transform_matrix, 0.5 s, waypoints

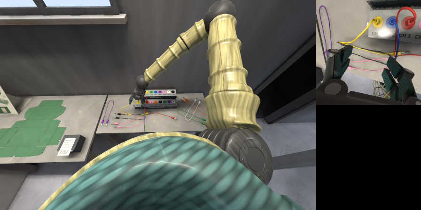R 641 -146 150, 11 31 -95, -65 -70 -30, 80. Base. Head -30 54. Camera 112 -38 841, 50 -29 -81, -51 -86 0
matrix: 0.751 -0.651 0.109 0.641 -0.649 -0.697 0.306 -0.146 -0.123 -0.301 -0.946 0.150; gripper: 0.080
base: 0.000 0.000 0.000
head: -0.532 0.950

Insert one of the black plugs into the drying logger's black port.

matrix: 0.396 -0.906 0.152 0.656 -0.779 -0.243 0.578 -0.070 -0.486 -0.348 -0.802 0.143
head: -0.529 0.948
